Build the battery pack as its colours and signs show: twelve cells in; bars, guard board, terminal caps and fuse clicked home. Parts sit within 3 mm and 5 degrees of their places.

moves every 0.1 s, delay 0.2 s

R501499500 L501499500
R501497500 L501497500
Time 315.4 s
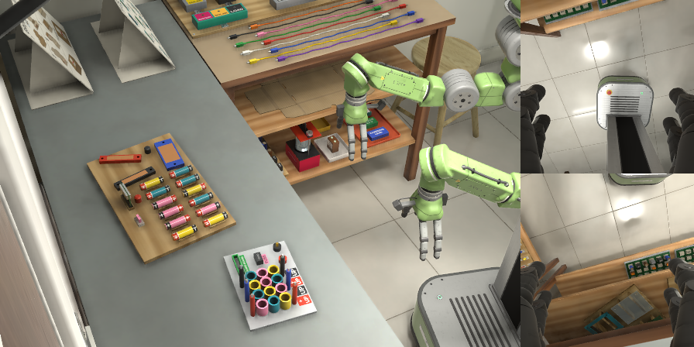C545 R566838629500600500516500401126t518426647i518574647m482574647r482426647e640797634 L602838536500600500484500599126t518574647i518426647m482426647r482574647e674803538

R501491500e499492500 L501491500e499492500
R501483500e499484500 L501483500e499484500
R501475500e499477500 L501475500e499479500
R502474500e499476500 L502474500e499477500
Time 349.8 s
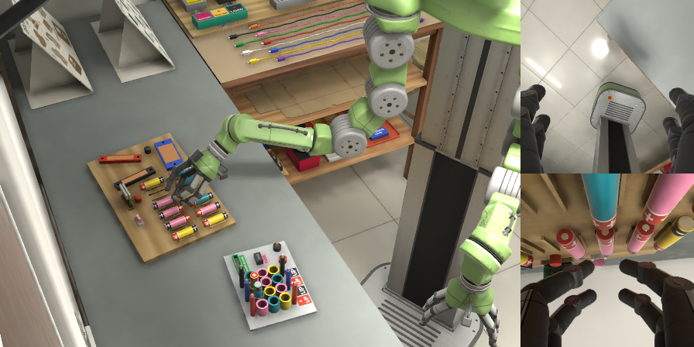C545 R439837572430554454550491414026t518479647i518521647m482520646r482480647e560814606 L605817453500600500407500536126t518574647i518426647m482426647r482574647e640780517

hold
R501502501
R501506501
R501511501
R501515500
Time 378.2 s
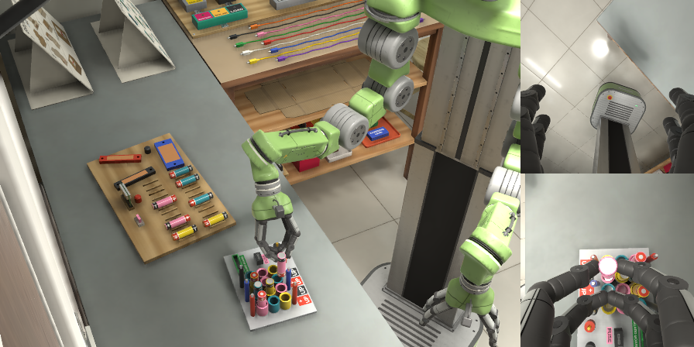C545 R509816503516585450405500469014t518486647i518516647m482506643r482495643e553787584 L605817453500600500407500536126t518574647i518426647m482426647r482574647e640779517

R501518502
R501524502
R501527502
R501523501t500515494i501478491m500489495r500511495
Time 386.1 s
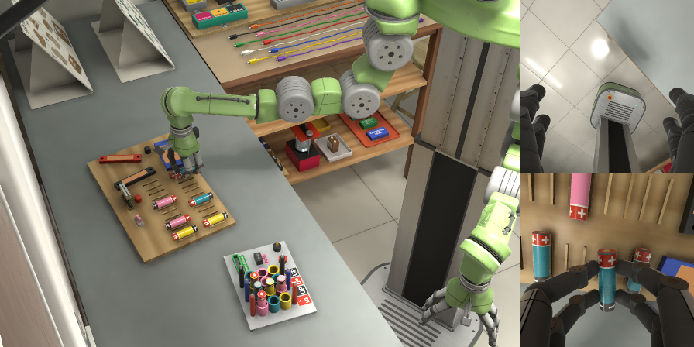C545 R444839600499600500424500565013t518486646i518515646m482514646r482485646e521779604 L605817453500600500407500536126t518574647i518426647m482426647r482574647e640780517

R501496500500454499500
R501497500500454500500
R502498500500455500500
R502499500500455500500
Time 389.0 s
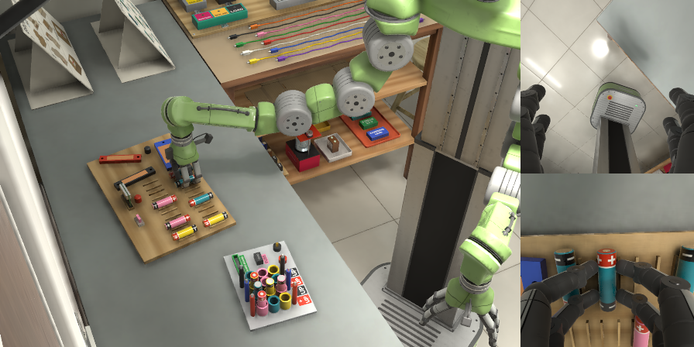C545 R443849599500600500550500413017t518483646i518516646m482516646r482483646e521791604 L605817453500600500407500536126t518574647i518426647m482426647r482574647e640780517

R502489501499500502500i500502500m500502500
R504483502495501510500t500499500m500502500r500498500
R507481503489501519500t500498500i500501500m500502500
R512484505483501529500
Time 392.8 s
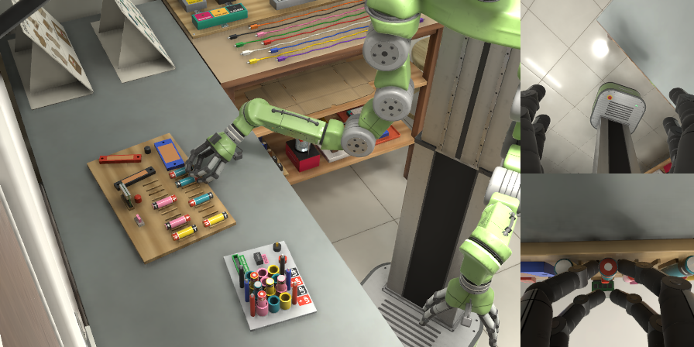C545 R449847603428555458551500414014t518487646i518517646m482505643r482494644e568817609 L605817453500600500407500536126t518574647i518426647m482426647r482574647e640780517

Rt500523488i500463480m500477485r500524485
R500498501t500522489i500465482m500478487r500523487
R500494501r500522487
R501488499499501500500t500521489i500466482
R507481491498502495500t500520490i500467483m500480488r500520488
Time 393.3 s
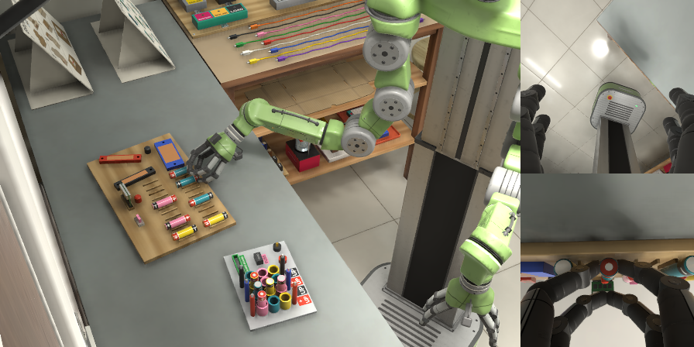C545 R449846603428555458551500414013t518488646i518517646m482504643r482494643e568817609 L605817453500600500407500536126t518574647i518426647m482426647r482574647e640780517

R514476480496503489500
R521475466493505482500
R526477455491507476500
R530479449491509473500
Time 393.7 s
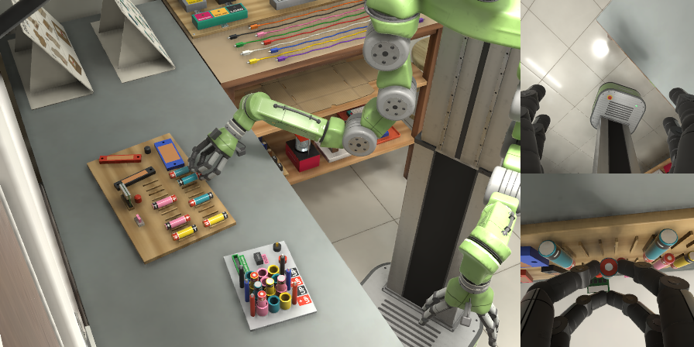C545 R454838595434562458545488412013t518487646i518517646m482504643r482494643e569815608 L605817453500600500407500536126t518574647i518426647m482426647r482574647e640780517

R531480447491510471500
R531481446492512470500
R531482446493513470500
R531484446494514470500
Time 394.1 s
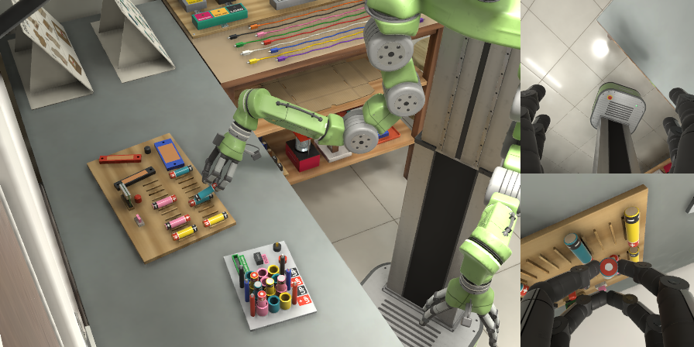C545 R467830573456579458521463409013t518487646i518517646m482504643r482494643e565809605 L605817453500600500407500536126t518574647i518426647m482426647r482574647e640780517

R531484446494515470500
R532484445496515469500
R532485446497516469500
R531486447499517471500
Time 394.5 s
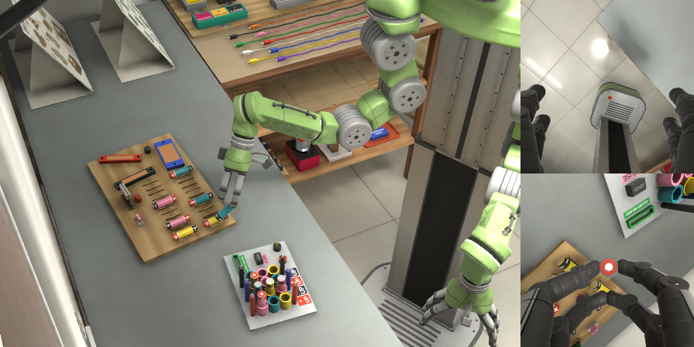C545 R480824550484589458483456412013t518487646i518517646m482504643r482494643e558799599 L605817453500600500407500536126t518574647i518426647m482426647r482574647e640780517

R530488449500517472500e480475478
R529489451501516472500
R528490452502516473500
R527492455503515475500
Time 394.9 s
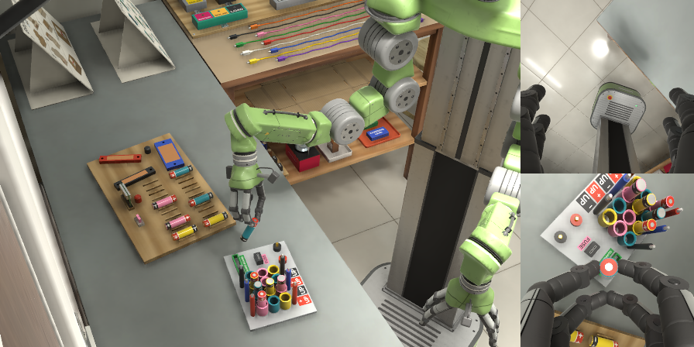C545 R493819529510591460447471420013t518487646i518517646m482504643r482494643e550788590 L605817452500600500407500536126t518574647i518426647m482426647r482574647e640779517

R525492458504514477500
R520494468503511482500
R513495480502508488500
R507497491
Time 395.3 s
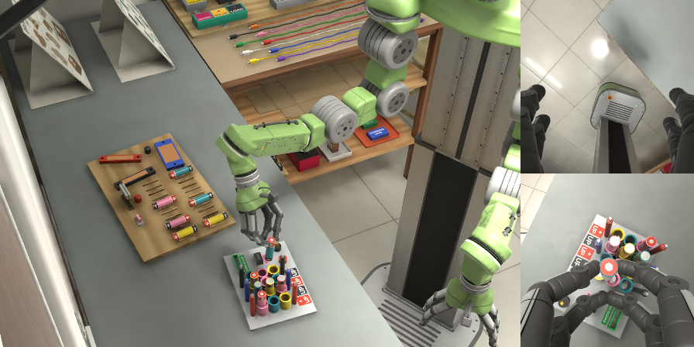C545 R503817512531587461427496432013t518487646i518517646m482504643r482494643e545778582 L605817452500600500407500536126t518574647i518426647m482426647r482574647e640780517

hold
R501499501499500500500
hold
R501500501
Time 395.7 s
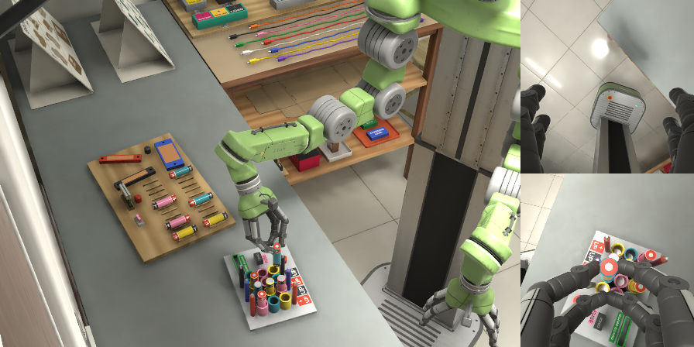C545 R505816509534585460424500435013t518487646i518517646m482504643r482494643e544777580 L605817453500600500407500536126t518574647i518426647m482426647r482574647e640780517

R501505501499500500500
R502511501498500500500
R502519502498500501500
R502526502498500501500
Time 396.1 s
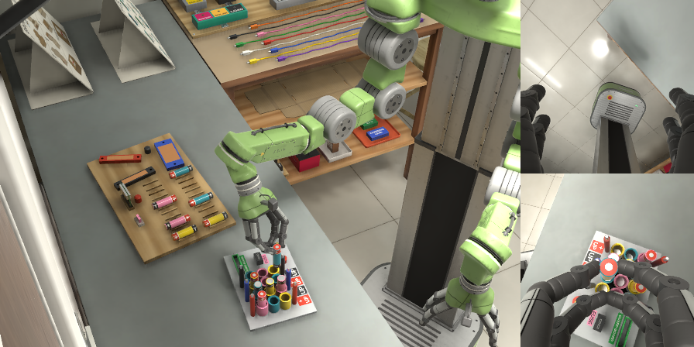C545 R505818509534585459424499435013t518487646i518517646m482504643r482494643e544779581 L605817452500600500407500536126t518574647i518426647m482426647r482574647e640780517

R501527501
R501525501
R500520501
R501517501
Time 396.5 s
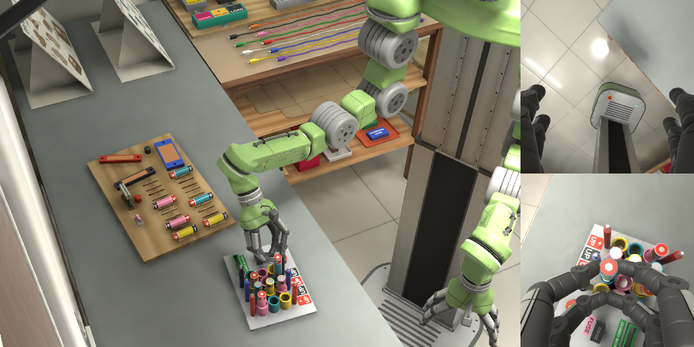C545 R505829509534584458424498435013t518487646i518517646m482504643r482494643e546785582 L605817453500600500407500536126t518574647i518426647m482426647r482574647e640780517

R501512501
R501509501
hold
hold
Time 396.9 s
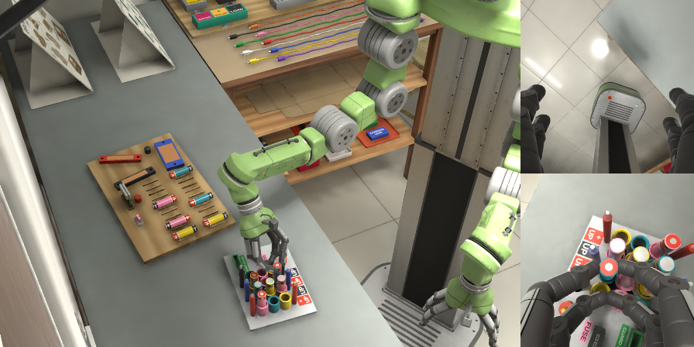C545 R505835509534584458424498435013t518487646i518517646m482504643r482494643e546787582 L605817452500600500407500536126t518574647i518426647m482426647r482574647e640780517

R501499501
hold
Rt500515494i500474488m500485492r500516492
R501500501t500505498i500491497m500495498r500506498
Rt500499500i500501500m500501500r500499500
R501500501m500501500
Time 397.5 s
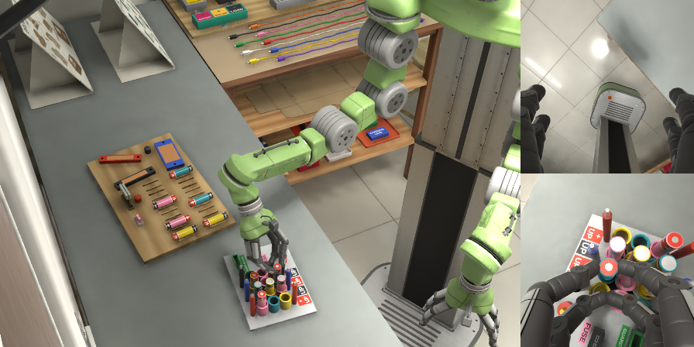C545 R505836509534584458424497435014t518487646i518517646m482504643r482494643e546788582 L605817452500600500407500536126t518574647i518426647m482426647r482574647e640780517

Rt500499500i500502500m500501500r500498500
Rt500498500i500502500m500502500r500498500
Rt500495499i500504499m500507500r500493500
Rt500495500i500504500m500510502r500491502
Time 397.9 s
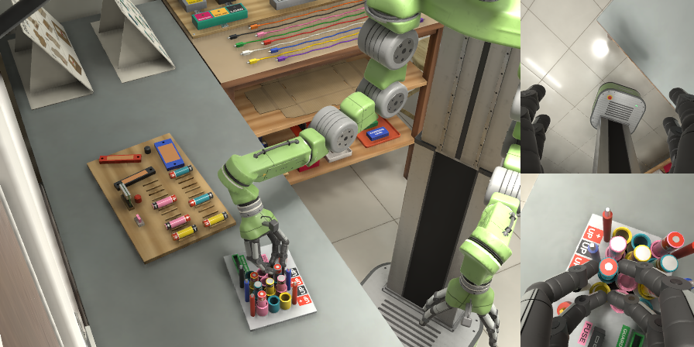C545 R505836509534584458424497435019t518484647i518519647m482507644r482492644e546788582 L605817453500600500407500536126t518574647i518426647m482426647r482574647e640780517

Rt500497500i500502500m500511502r500491502
R501494501i500499500m500508502r500493502
R500488501
R498481503499499502500t500499500m500503501
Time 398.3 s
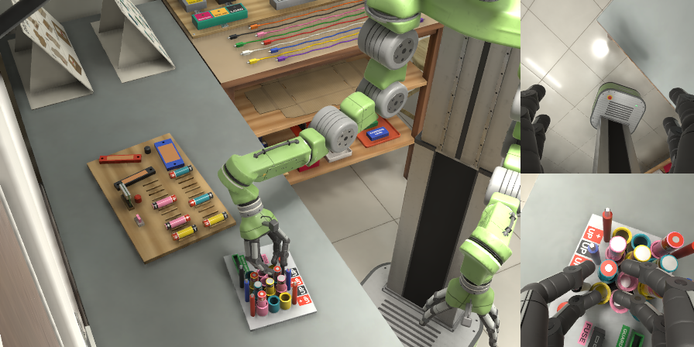C545 R505836509534584458424497435027t518480646i518523647m482517645r482483645e546787582 L605817453500600500407500536126t518574647i518426647m482426647r482574647e640780517

R494476507499497505500e498496501
R485480518498492511500r500499501
R475488529497487517500
R466495538497483523500
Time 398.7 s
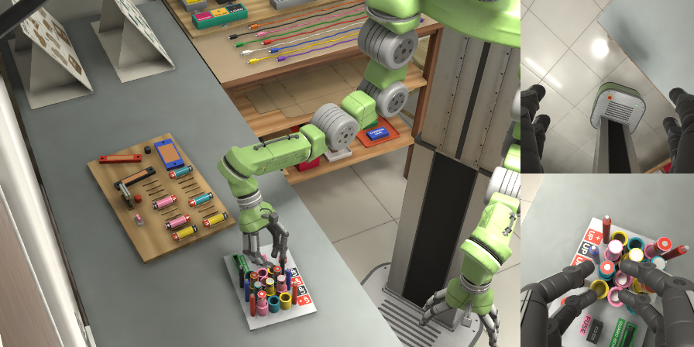C545 R504829510531585457425494434026t518479646i518521646m482520646r482480646e546786583 L605817452500600500407500536126t518574647i518426647m482426647r482574647e640780517

R460499543497481527500
R458503545499480528500
R458505545500480528500
R459506545502480528500
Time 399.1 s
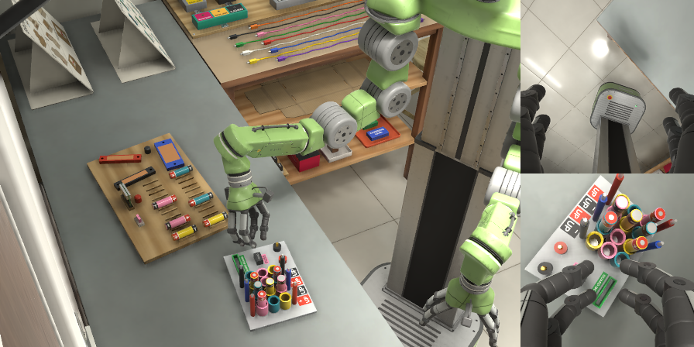C545 R488826527511590458452468418026t518479646i518521646m482520646r482479647e546791590 L605817453500600500407500536126t518574647i518426647m482426647r482574647e640780517

R459507545503481528500
R458507545504482528500
R458508545505483529500
R460509544507484528500
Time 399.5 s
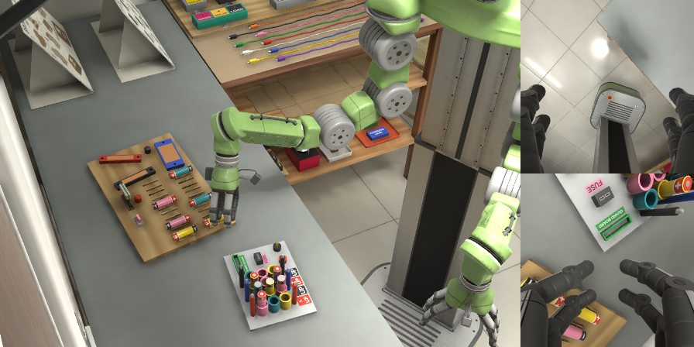C545 R469829546486591460492459409026t518479646i518521646m482520646r482479647e547798596 L605817453500600500407500536126t518574647i518426647m482426647r482574647e640780517

R461509542508485527500
R462510540508486526500
R464511539509488524500
R466511537509489523500
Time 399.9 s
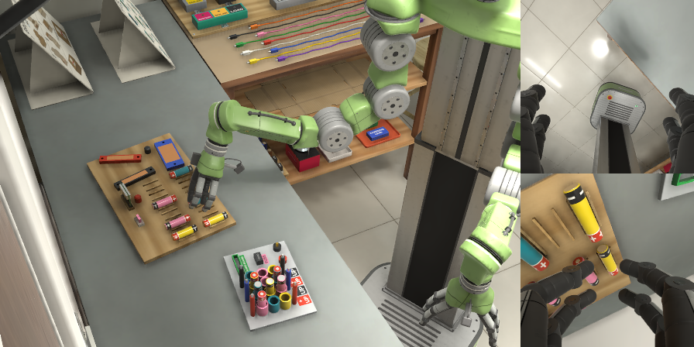C545 R451833563461584461528471409026t518479646i518521646m482520646r482479647e548805602 L605817453500600500407500536126t518574647i518426647m482426647r482574647e640780517

R469509533509491521500
R476507526507494517500
R484505517505496511500
R493502508502498506500
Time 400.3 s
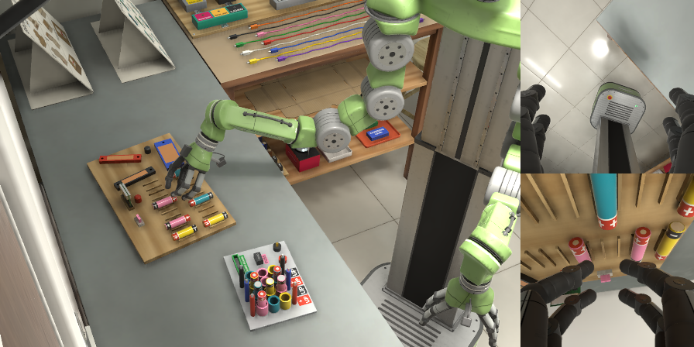C545 R437837578443574464548494412026t518479646i518521646m482520646r482479647e547808605 L605817453500600500407500536126t518574647i518426647m482426647r482574647e640780517

R499500502
hold
hold
R501499500
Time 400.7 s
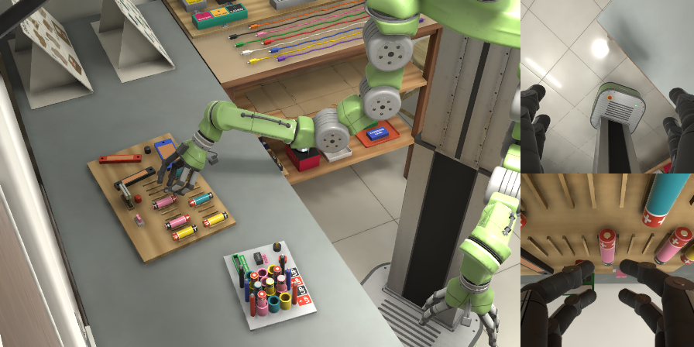C545 R433838581439571464551500414026t518479646i518521646m482520646r482479647e547809606 L605817453500600500407500536126t518574647i518426647m482426647r482574647e640780517

hold
R501499500
hold
R501499499
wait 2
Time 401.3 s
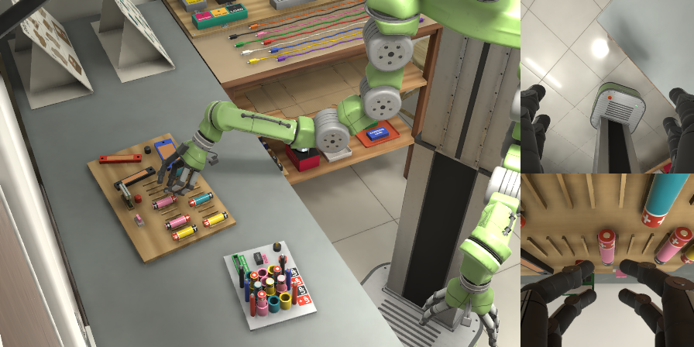C545 R433838581439570464550500414026t518479646i518521646m482520646r482479647e547809606 L605817453500600500407500536126t518574647i518426647m482426647r482574647e640780517

R501502501
R501506501
R501512501
R501515500
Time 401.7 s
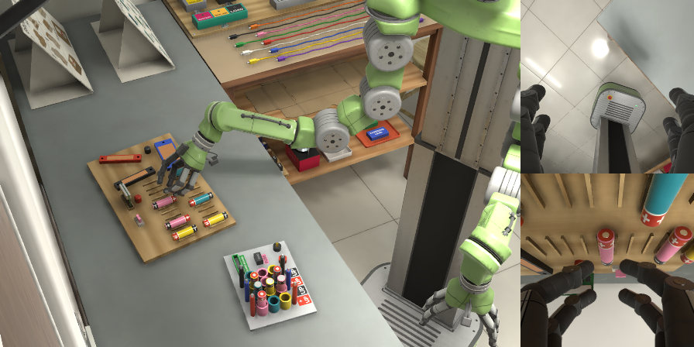C545 R433839581439571464550500414026t518479646i518521646m482520646r482479647e548809606 L605817453500600500407500536126t518574647i518426647m482426647r482574647e640780517

R501515500
R502513500
R501508500
R501504500t500502500i500498500m500498500r500504499
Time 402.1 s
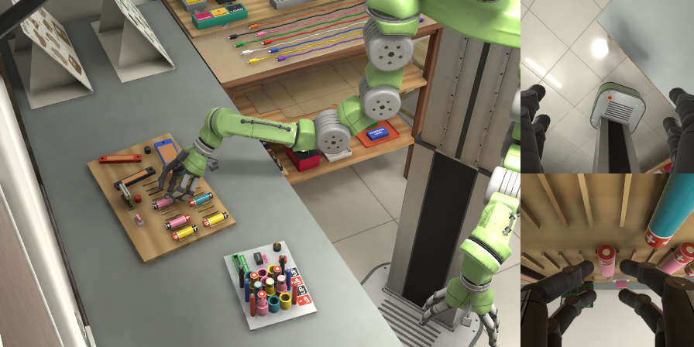C545 R433845581439571464550500414026t518479646i518521646m482520646r482479647e548810606 L605817453500600500407500536126t518574647i518426647m482426647r482574647e640780517

R501502500t500508500i500492500m500493500r500506499
Rt500510500i500490500m500491500
Rt500504500i500495500m500496500r500505500
R501500501t500499499i500500499m500496500r500504500
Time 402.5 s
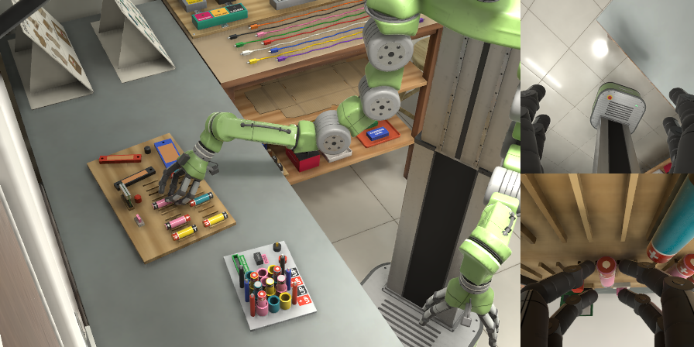C545 R433847580439570464550500414019t518483646i518518647m482517646r482483646e548811606 L605817453500600500407500536126t518574647i518426647m482426647r482574647e640780517

Rt500499499i500500499r500504500
Rt500507498i500490497m500493498r500506498
Rt500518494i500475490m500480490r500519491
Rt500526488i500463480m500469481r500529482
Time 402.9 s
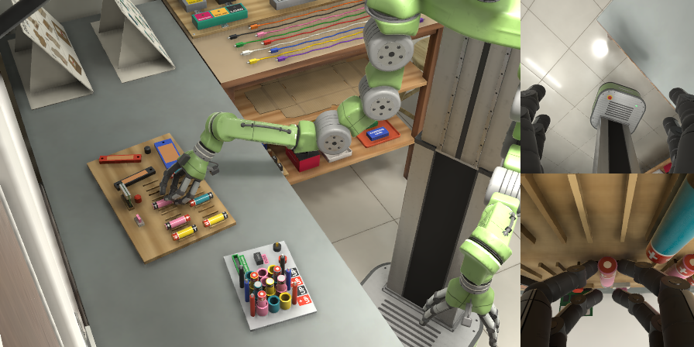C545 R433847580439570464550500414019t518483646i518518647m482512646r482488646e548811606 L605817453500600500407500536126t518574647i518426647m482426647r482574647e640780517

Rt500526486i500461477m500472481r500527482
Rt500522489i500465482m500478487r500522487
R500499500t500515493i500475489m500487494r500513494
R501494500t500511495i500480492m500492496r500508496
R502488498500500499500t500513494i500478491m500489495r500510495
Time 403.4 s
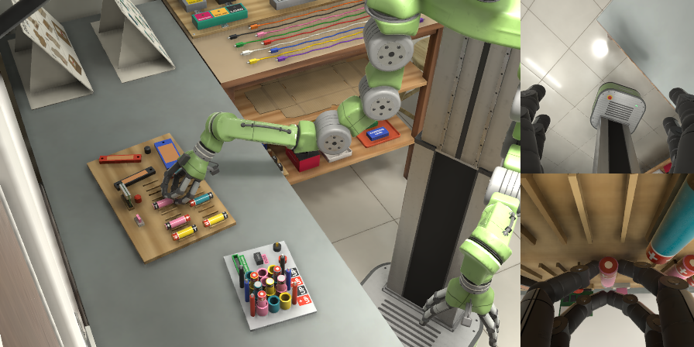C545 R433847581439571464550500414013t518487646i518516646m482504643r482494643e549811606 L605817453500600500407500536126t518574647i518426647m482426647r482574647e640780517

R508481491496503495500t500512495i500480492m500491496r500508496
R517475482491506489500t500510496i500484494m500495498r500505498
R528474470486510482500t500511496i500482493m500494497r500506497
R536475461483514476500t500513494i500479491m500491495r500509495
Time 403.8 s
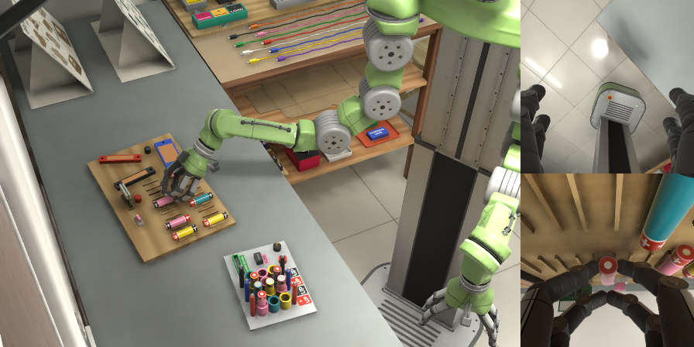C545 R435842578441572463547494412014t518486646i518516647m482505643r482494643e548809605 L605817453500600500407500536126t518574647i518426647m482426647r482574647e640780517

R540478455482517471500t500515493i500476489m500488493r500512493
R541479453482519469500t500518492i500474488m500485492r500515492e496489489
R542481453483520468500t500520491i500471486m500483491r500518491
R542483453484521467500t500522489i500467483m500479488r500521488
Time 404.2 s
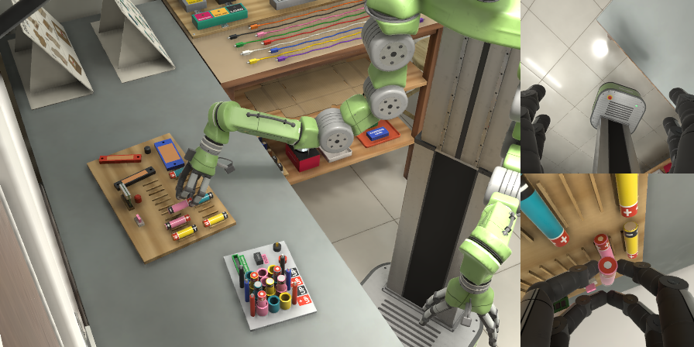C545 R450832561460580456520460410014t518486646i518516647m482505643r482494643e548805601 L605817453500600500407500536126t518574647i518426647m482426647r482574647e640780517

R542483453486521466500
R543483453487522465500i500468483m500480488r500520489
R543484453489523464500i500469484m500481489
R542486454491522465500
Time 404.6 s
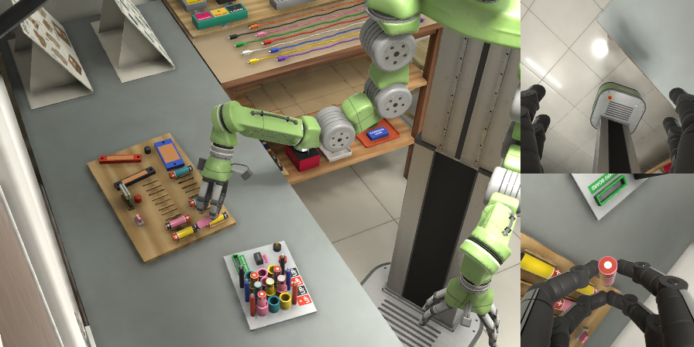C545 R468826541483583447470445422013t518486646i518516646m482504643r482494643e548798596 L605817453500600500407500536126t518574647i518426647m482426647r482574647e640780517

R540488455493522465500
R538490458495521466500
R536491460496520468500t500521490r500519489
R534492463497518470500
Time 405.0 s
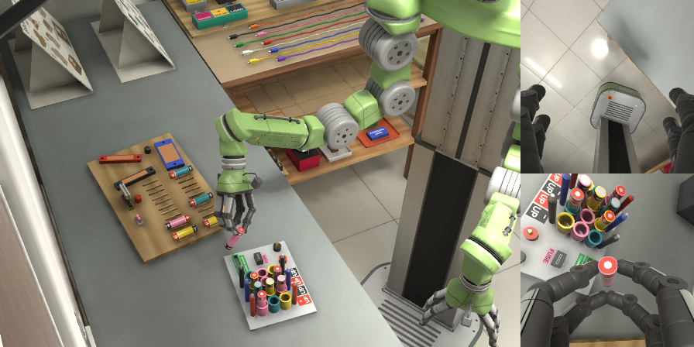C545 R486820522505580440424464446013t518486646i518516647m482504643r482494643e549792592 L605817453500600500407500536126t518574647i518426647m482426647r482574647e640780517

R527493472498514476500
R517495483499509484500
R509497492499504492500
Rt500515493i500477490m500489494r500511494
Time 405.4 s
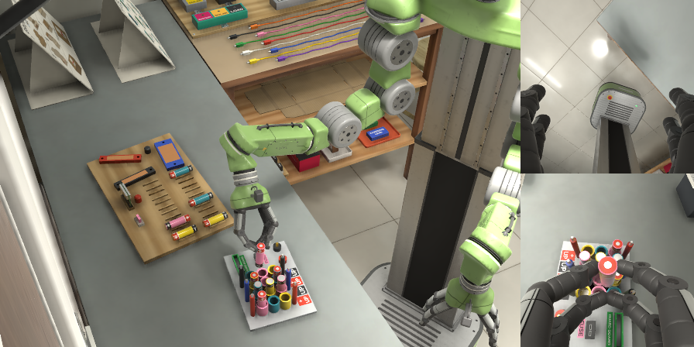C545 R498817508520573435406496467013t518486646i518516646m482504643r482494643e550789589 L605817452500600500407500536126t518574647i518426647m482426647r482574647e640780517

Rt500509497i500485495m500496499r500504499
Rt500510496
Ri500484494r500505498
hold
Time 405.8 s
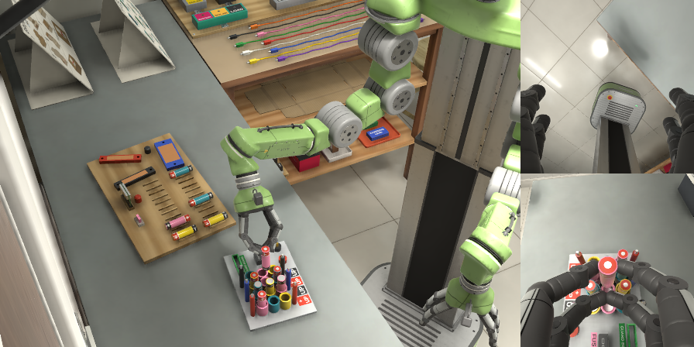C545 R500817507522572434405500468015t518486647i518516647m482505643r482493643e550789589 L605817453500600500407500536126t518574647i518426647m482426647r482574647e640780517

R501500501
R501500502t500510496i500485494m500496498r500504498
hold
hold
hold
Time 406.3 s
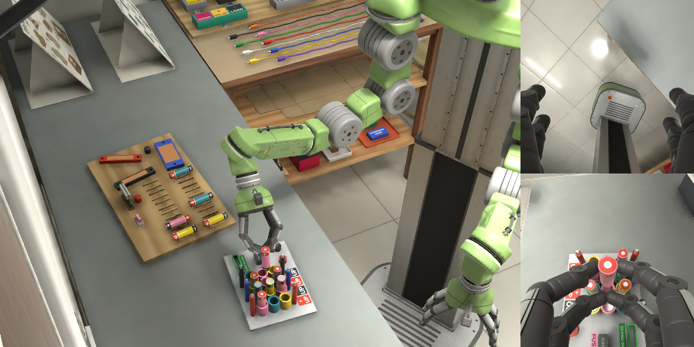C545 R500817507522572434405500468015t518486647i518516647m482505644r482493644e550789589 L605817452500600500407500536126t518574647i518426647m482426647r482574647e640780517

R501503501500501501500
R501509501
R501518501500500501500
R501524501
